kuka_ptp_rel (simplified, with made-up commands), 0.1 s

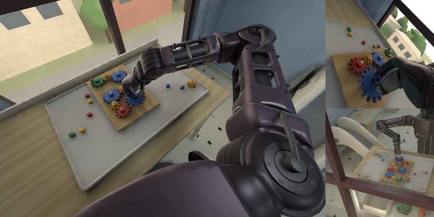R joints 91 47 -97 127 61 -58 47, 438 -46 95, 0 -1 -100, 75 66 0, 15, tips 13 24 105, 20 51 106, 5 52 105, -8 36 47, -18 35 43. Torso joints 546. Base. Camera 113 -30 492, 47 -21 -86, -41 -91 0

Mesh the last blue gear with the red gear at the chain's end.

PTP_REL {A1 -0.34, A2 0.03, A3 -0.11, A4 0.11, A5 -0.52, A6 0.07, A7 0.21}
GRIP(0.4)
